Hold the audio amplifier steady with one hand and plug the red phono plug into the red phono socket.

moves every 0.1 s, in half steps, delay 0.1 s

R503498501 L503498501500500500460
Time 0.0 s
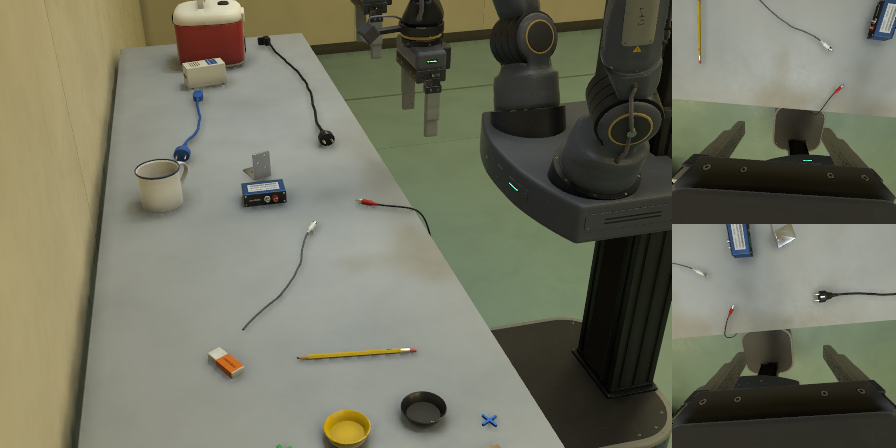C530 R512613631500600499480501598110e575538674 L529617542500600500479500598110e603538527

R496502498499496503500 L500502504500502500460
R488508495499490505500 L497508511500504500460
R473518490498480508500 L491518521500510500500
R457528481495468512500 L485528534500516500500
R439540471492454518500 L481542548500522500460
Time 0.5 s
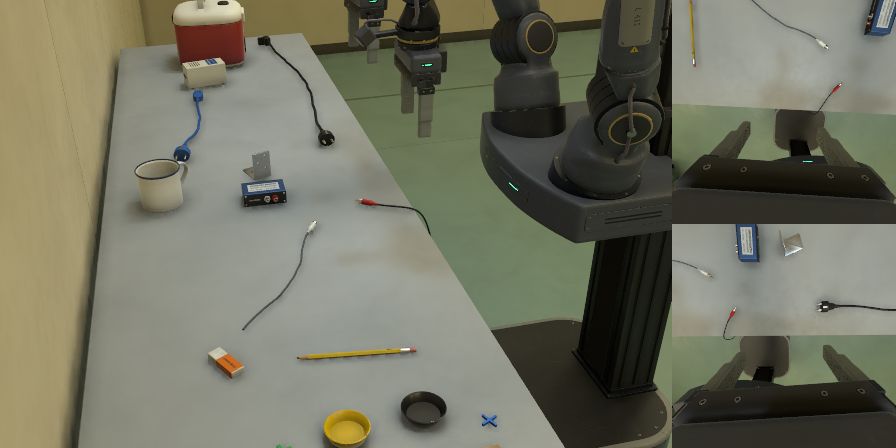C530 R508616629496600498469501595110e574538674 L528620545500600500484500599087e601538527

R423552464488442523500 L475554561500526500460
R414558460485436522500 L472560567501528502500
R412560456481434523500 L470562568501530502500
R412564452478432522500 L472566567500530500500
R415564452476432519500 L473566564500528500500
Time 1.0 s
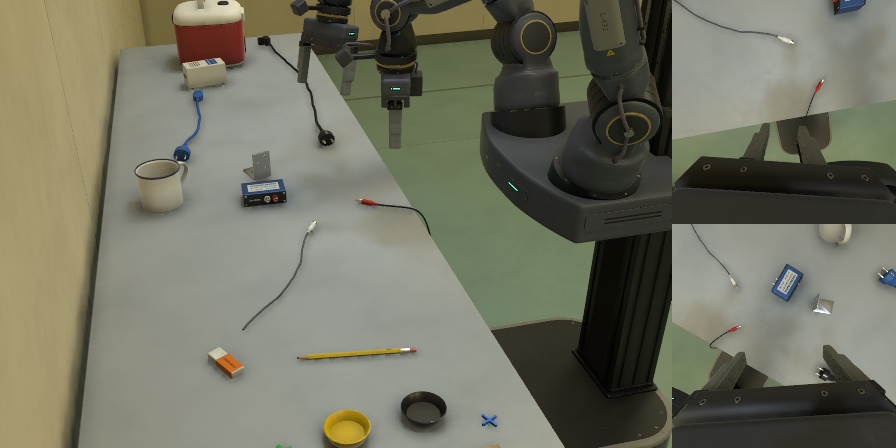C530 R486631618483596478423501564110e558543671 L520635562501600500510500600040e586541532

R418566450471432514500 L473568564501528502500
R417570449469432511500 L473572564501528502500
R422572448470434508500 L474574559501526502500
R430572451471438505500 L479574551501524502500
R443570454474448503500 L485572541501520502500
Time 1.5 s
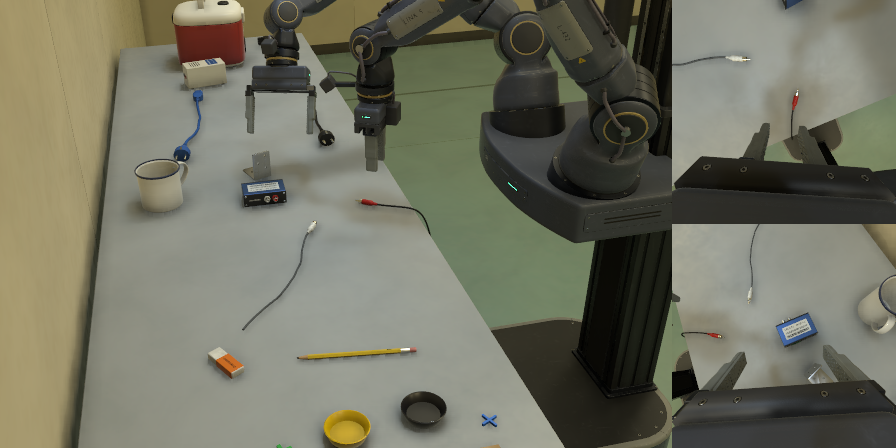C530 R462652604500584446400501501110e525575674 L512657580500600500536500593040e563552542

R463560464482462501500 L490560527501512502500
R479546473489476502500 L496544514501506502500
R492532482496490500500 L499528505
R498516489498496501500 L501514502
L502504499
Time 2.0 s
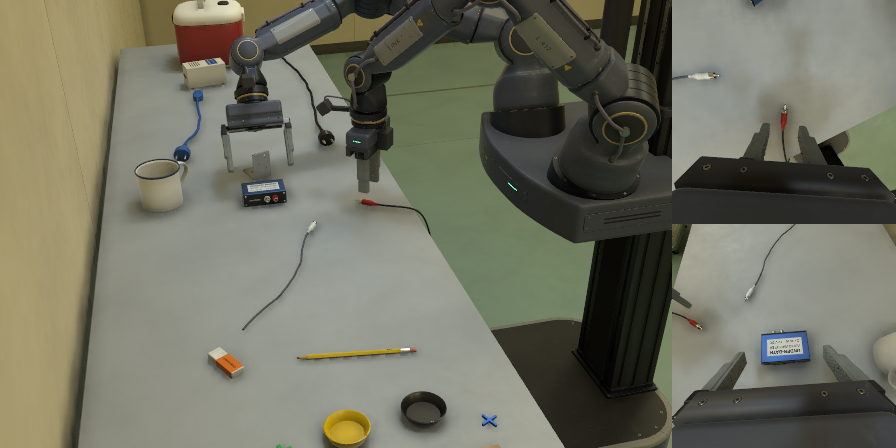C530 R456663598512579440402500481110e516594668 L510668584500600500542500591040e556558546

hold
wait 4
R503498498
R503496498 L503496498
hold
hold
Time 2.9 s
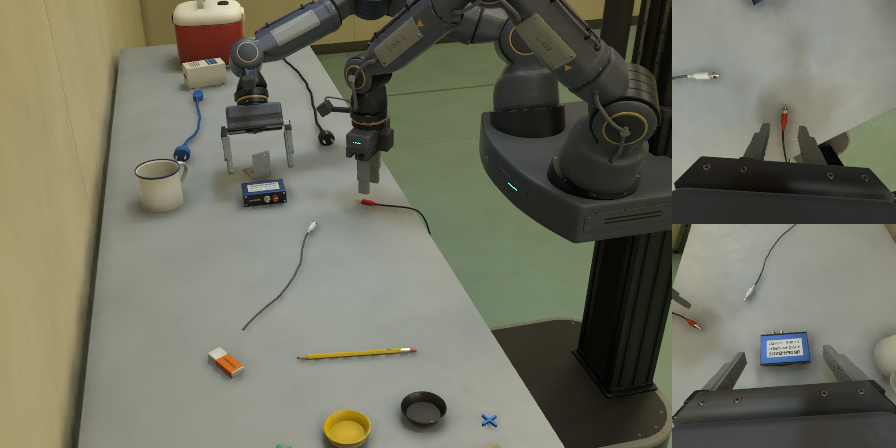C530 R456663597511579440402500481110e516593668 L510668584500600500542500591040e557558546

L503500501
hold
R503504498 L502504499
R504514495500502500500 L502510499500502500500
R504528491 L502522499
R505540488 L500532500
R505542488 L500534500
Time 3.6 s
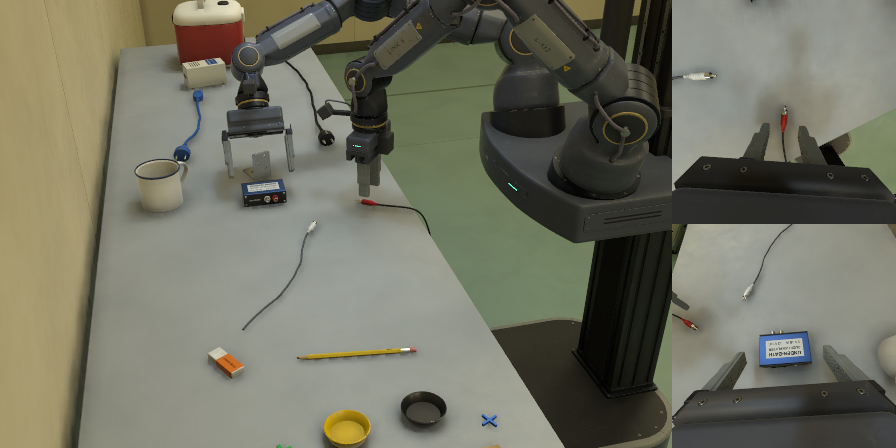C530 R456666597511579439402500482110e515595668 L510670584500600500542500591040e555559547

R503534489 L502528499
R504522491 L503520501
R503512494 L503510501
L502504499
hold
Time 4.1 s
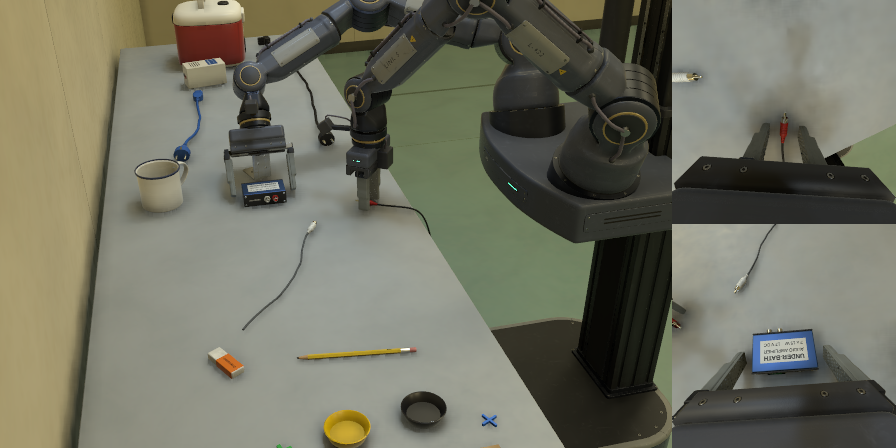C530 R457675594511579439402500482110e514600666 L510677584500600500542500591040e552562548

hold
R502498499500500500460 L502498499500500500460
R502498499500500500460
R502498499500500500460
R503498501
hold
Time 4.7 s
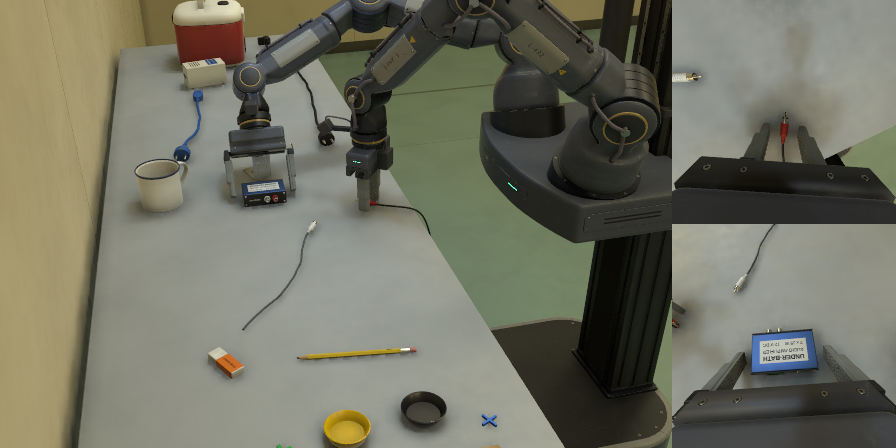C530 R457675594511579439402500482096e514600666 L510677584500600500542500591024e552562548

R502498499500500500460
R502498499500500500460
R502498499500500500490
R502498499500500500490
R502498499500500500490
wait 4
L500488500
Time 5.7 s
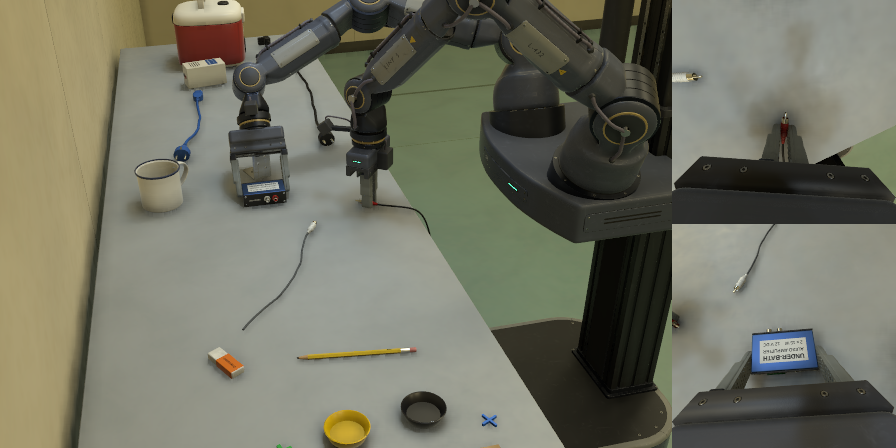C530 R457675594511579439402500482085e514600666 L510677584500600500542500591010e552562548

L496476498498504501500
L480464493498514501500
L459458489500528500500
L427464482500546500500
L404476475500560500500
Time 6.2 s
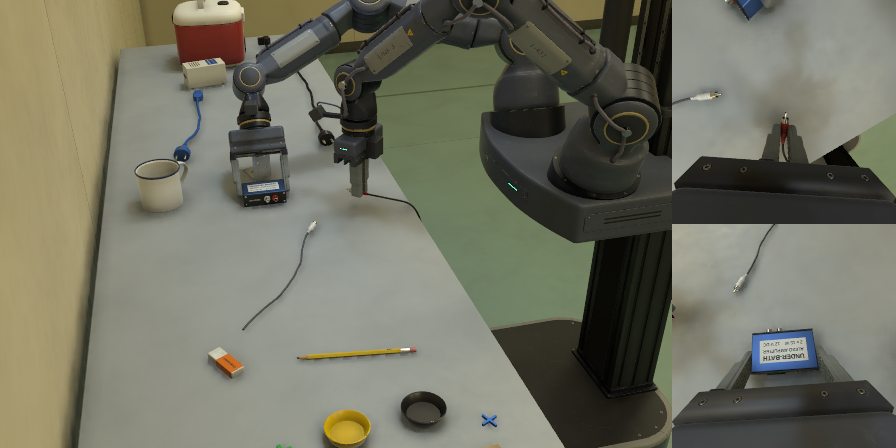C530 R457675594511579439402500482085e514600666 L503670582500600500555500583010e553562546

L391490471500568500500
L392502473500568500500
L397510479501564502500
L410514485499556503500
L430520495499544503500
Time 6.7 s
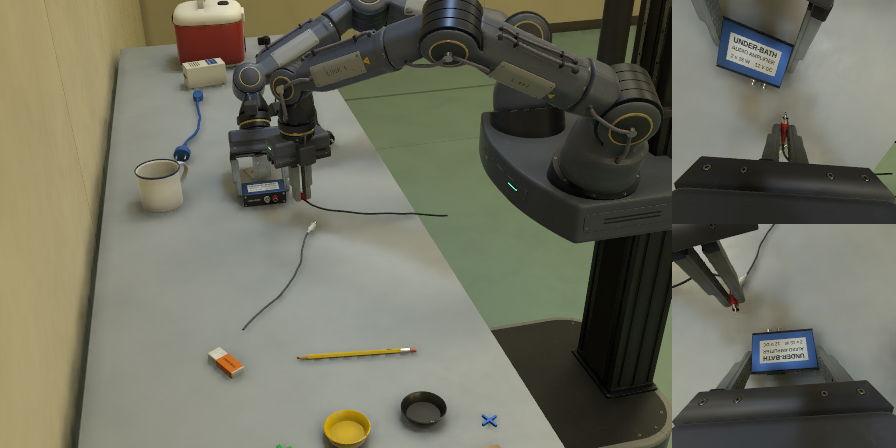C530 R457675594511579439402500482085e514600666 L473670575501600500594499533010e539583544

L452522505499532503500
L472520507499518503500
L486514508501508502500
L495510507
L501504506
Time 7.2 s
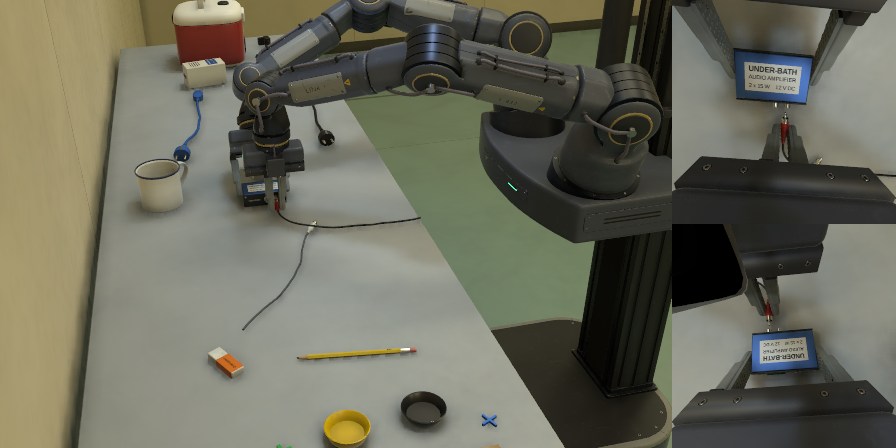C530 R457675594511579439402500482085e514600666 L465675577500600500598500518010e536593549

hold
L503500501
hold
hold
L503498498
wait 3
L503498501
L504498502
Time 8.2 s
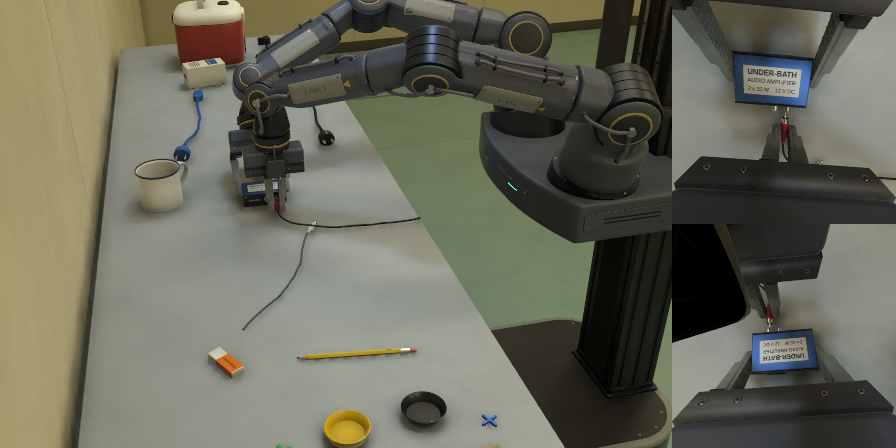C530 R457675594511579439402500482085e514600666 L465675577500600500598500518010e535594549

L504498507
L502498508
L500498512
L500498512
L502498508
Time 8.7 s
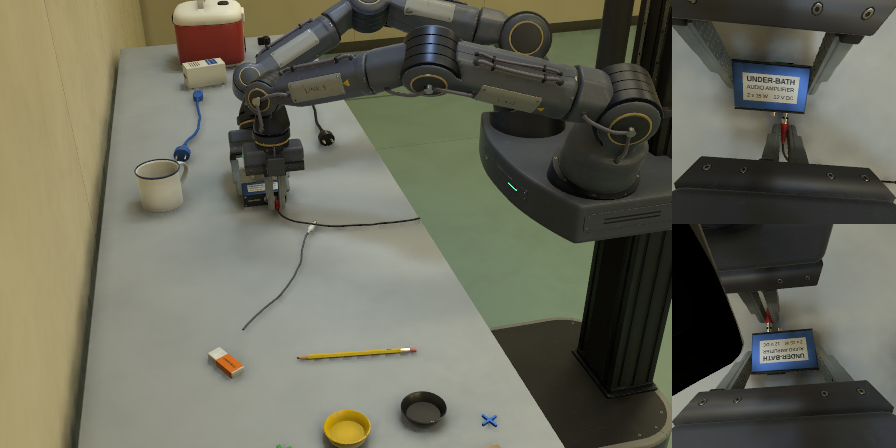C530 R457675594511579439402500482085e514600666 L465675580500600500598500518010e535594551

L502498503500500500500
hold
hold
R504498495 L501498506
R505498493500502500500 L501498509
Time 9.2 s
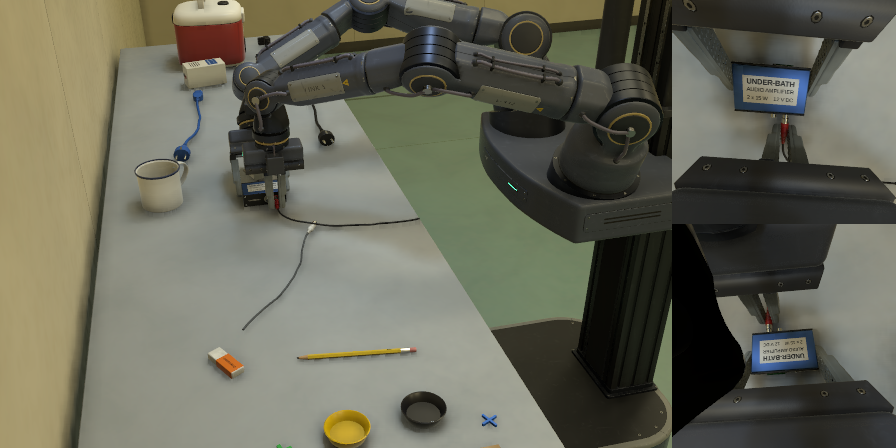C530 R457675594511579440402500482085e514600666 L465675580500600499598500518010e535595552

R505498488 L499498514
R505498485497502499500 L498498517504500502500
R508498482 L500498521
R509498479 L500498523
R509498476 L499498526
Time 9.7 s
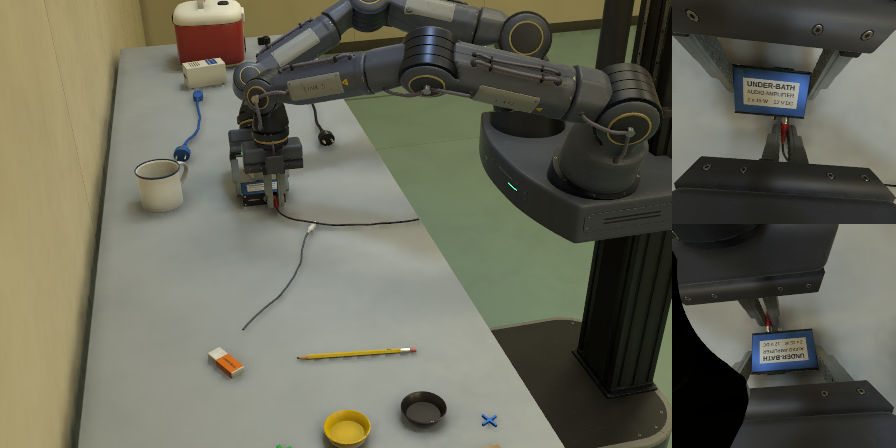C530 R456675594510579440401500483085e514599666 L464675581500600499598500519010e535595553

R509498476496502500500 L501498525507502500500
R511498475495502499500 L501498525
L501498522
R510498481 L503498517505500501500
R510500485497498499500 L504498511
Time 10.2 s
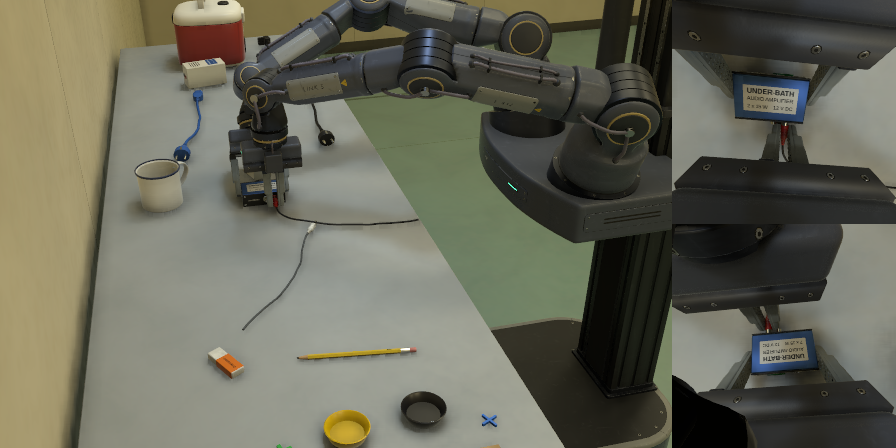C530 R456675594510579440401500484085e514599666 L464675582500600499598500518010e535596554

R507500489 L504496507504500502500
R506500494 L504496500
R504500500500498500500 L505496497500502500500
R502500503 L503498494
R501500506 L503498494500500500500
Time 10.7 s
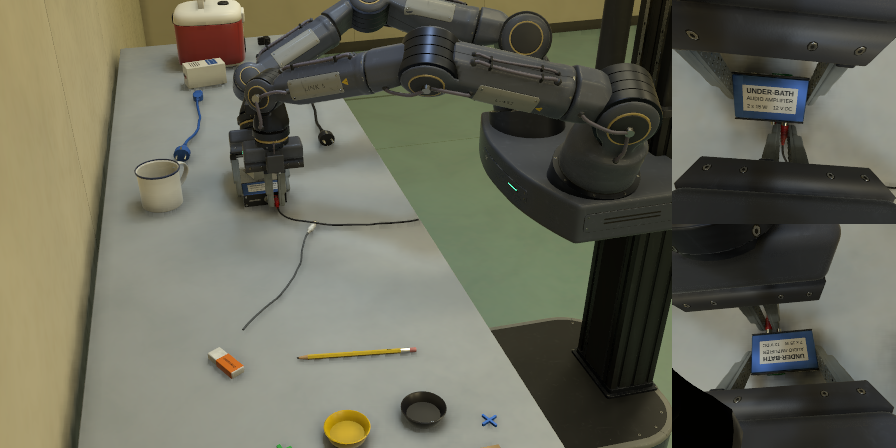C530 R457675594511579439402500482085e514600666 L465675582500600499598500518010e535595553

hold
hold
L502496492
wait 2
R502500503503500501523 L501498497498500501518
R501500502 L500498500
L501498502500500500500
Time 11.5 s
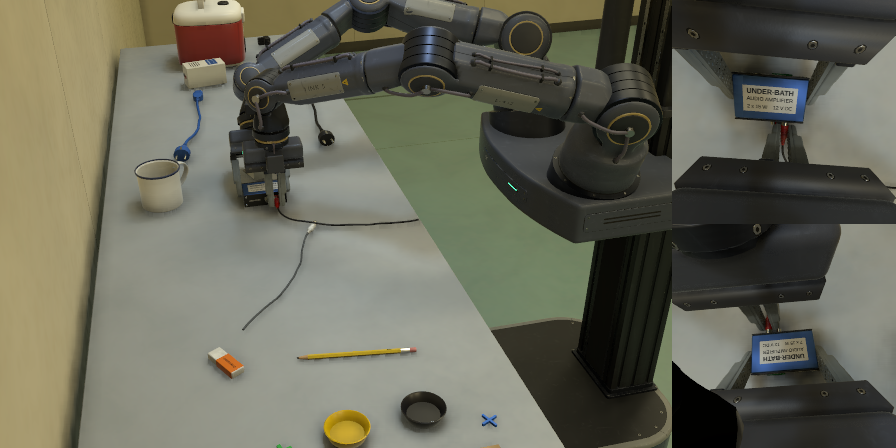C530 R457675594511579439402500483085e514600666 L464675582500600499598500518010e535595554

hold
R503496498500500500500
R502496499 L503496498
R502490503 L503490498
R501482509 L502482496
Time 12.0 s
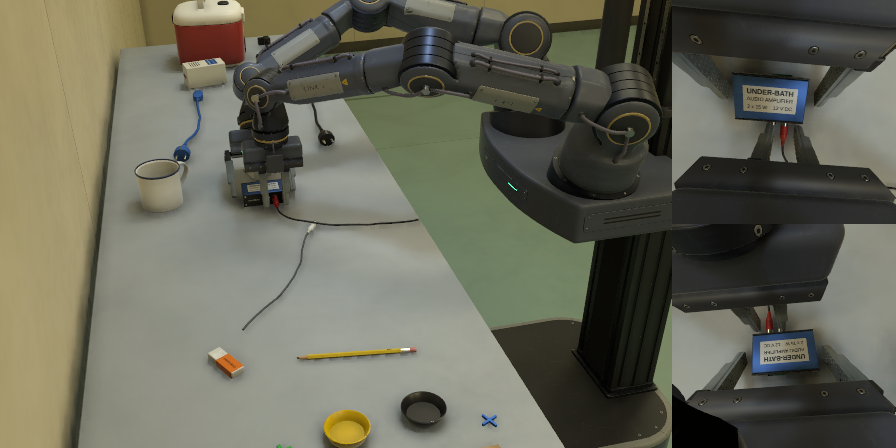C530 R457675594511579439402500482108e514600666 L464675582500600499598500518028e535596554

R498468517 L505468493
R498454524 L505454488
R497436532 L505442481
R495422535 L508436474
R495418535 L510436469
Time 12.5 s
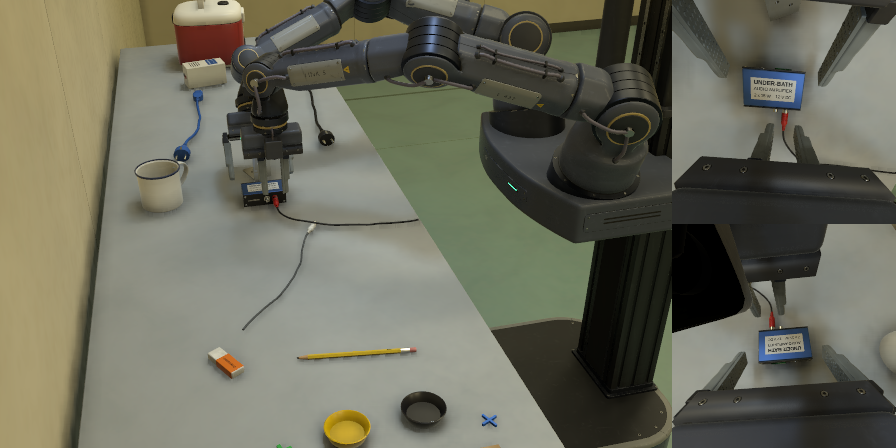C530 R456663600511579439402500482108e517592670 L465664579500600499598500518028e537588551

R496418533 L509438467
R499428526 L507446468e511482475
R499442519 L508456470
R500462512 L506472478
R500476507 L505480485
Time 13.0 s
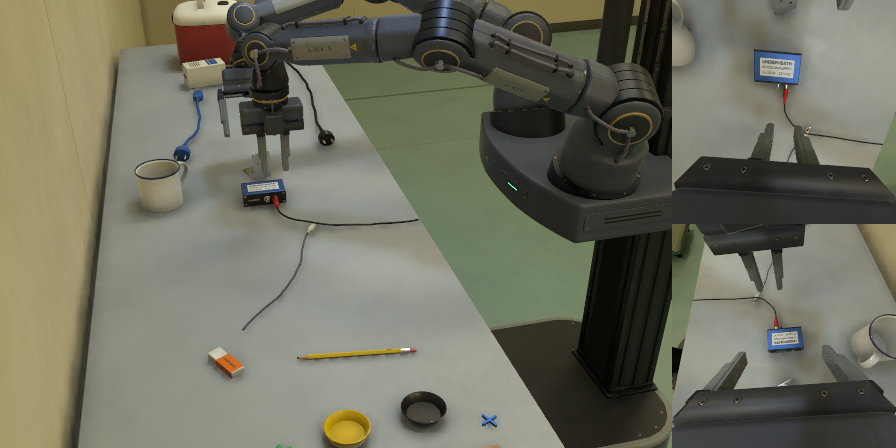C530 R454645608511579439402500482108e520584672 L466650571500600500598500518028e540582545

R502488503
hold
hold
hold
hold
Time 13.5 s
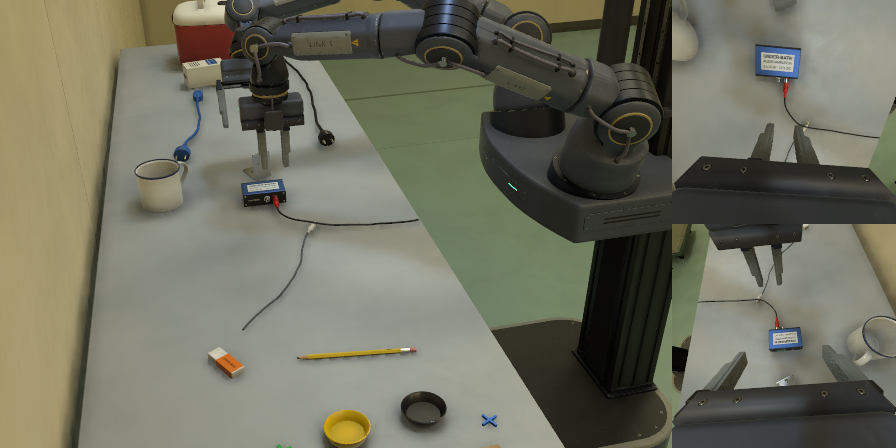C530 R454643608511579439402500482108e520584672 L467649570500600499598500518028e540581545

hold
hold
hold
hold
hold
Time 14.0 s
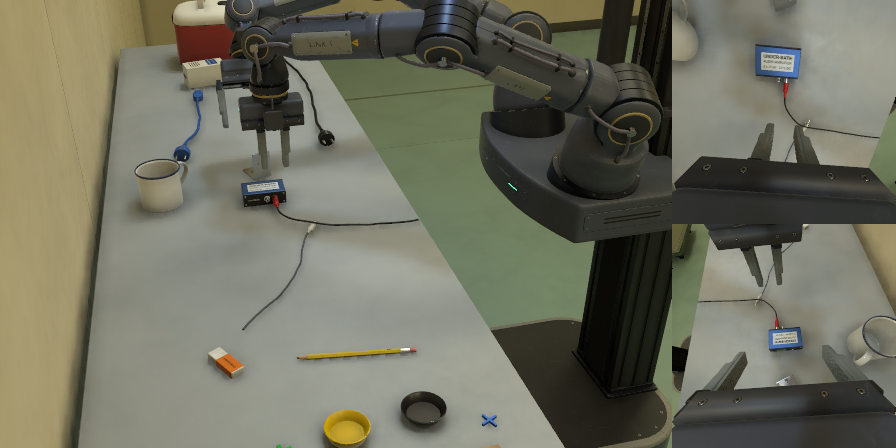C530 R454643608511579439402500482108e520584672 L467649570500600499598500518028e540581545

done
